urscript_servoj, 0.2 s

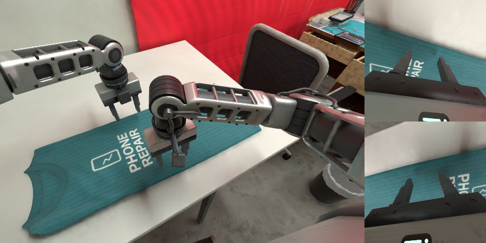R joints 54 25 -71 115 -119 105 70, 342 -60 856, -1 -1 -100, -18 98 0, 60. L joints 85 9 -101 60 92 -77 -111, 536 43 858, 0 0 -100, 30 -95 0, 60. Torso joints 406. Base. Head -16 50. Camera 114 -21 1275, 62 -18 -77, -28 -96 0
servoj([0.9446, 0.4441, -1.2379, 2.0033, -2.0692, 1.8258, 1.2159]) # right
rq_move(116) # right
servoj([1.4826, 0.1583, -1.7657, 1.0500, 1.5993, -1.3464, -1.9422]) # left
rq_move(115) # left
set_torso([0.406])
set_base([0.000, 0.000, 0.0000])
set_head([-0.2798, 0.8739])

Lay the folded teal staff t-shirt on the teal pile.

servoj([0.9571, 0.4029, -1.2518, 1.9729, -2.0717, 1.8262, 1.1955]) # right
servoj([1.4830, 0.1652, -1.7656, 1.0592, 1.5982, -1.3456, -1.9311]) # left
set_base([0.000, 0.000, -0.0319])
